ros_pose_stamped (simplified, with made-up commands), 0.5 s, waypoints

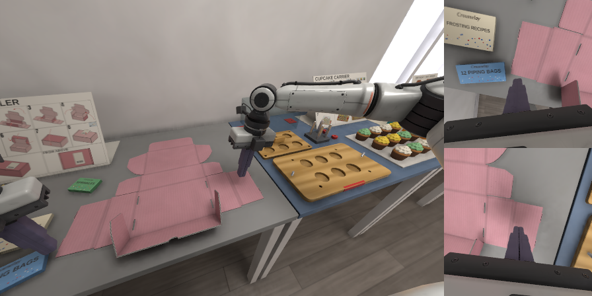R 481 -198 63, 0 15 -99, 1 -99 -15, 0. L 396 307 66, -1 -1 -100, 37 -93 1, 0. Base. Camera 153 -26 439, 77 -24 -60, -29 -96 0
right_pose: {position: {x: 0.4807, y: -0.1980, z: 0.0632}, orientation: {x: -0.997, y: -0.004, z: -0.001, w: 0.077}}
right_gripper: {position: 0.0000}
left_pose: {position: {x: 0.3964, y: 0.3067, z: 0.0663}, orientation: {x: 0.982, y: 0.189, z: -0.006, w: 0.006}}
left_gripper: {position: 0.0000}
base: {forward: 0.0000, left: 0.0000, turn_left: 0.000}

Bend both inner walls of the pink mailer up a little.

right_pose: {position: {x: 0.4708, y: -0.2702, z: 0.0163}, orientation: {x: -1.000, y: -0.007, z: 0.003, w: 0.002}}
right_gripper: {position: 0.0050}
left_pose: {position: {x: 0.4637, y: 0.3501, z: 0.0166}, orientation: {x: 1.000, y: 0.006, z: -0.003, w: 0.002}}
